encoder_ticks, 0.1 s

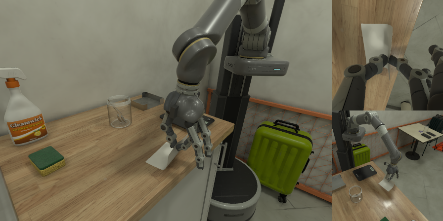R joints 39 60 -2 65 -23 65 -108, 579 -470 68, -7 -8 -99, 59 80 -11, 0, tips 0 -11 177, 30 95 176, 0 10 179, -30 94 176. Torso joints 898. Camera 1021 -540 382, -91 7 -41, 6 100 3
2488,2728,2027,2788,1783,2787,824,0,0,-11,177,30,95,176,0,10,179,-30,94,176,898

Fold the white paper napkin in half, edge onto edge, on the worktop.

2569,2746,2088,2752,1828,2828,726,0,0,2,171,30,94,176,0,-9,171,-30,95,176,898
